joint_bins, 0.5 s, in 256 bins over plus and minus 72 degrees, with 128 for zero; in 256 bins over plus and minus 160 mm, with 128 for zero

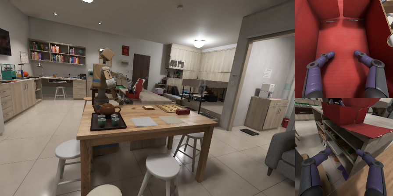R joints 15 71 -81 108 24 20 128, 307 -232 -16, 57 77 -30, 81 -58 5, 65, tips 0 -41 146, 0 40 147. L joints 78 20 -93 72 -47 16 142, 450 25 17, -2 -65 -76, -100 2 0, 51, tips 0 35 146, 0 -32 146. Torso joints 458. Base. Camera -91 -1855 386, 39 90 -19, 92 -38 9

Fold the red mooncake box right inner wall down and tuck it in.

142 124 126 123 121 127 129 133 128 128 128 128 128 128 128 128 128 128 128 128 128 115 128 128 128 128 126 128 127 128 128 128
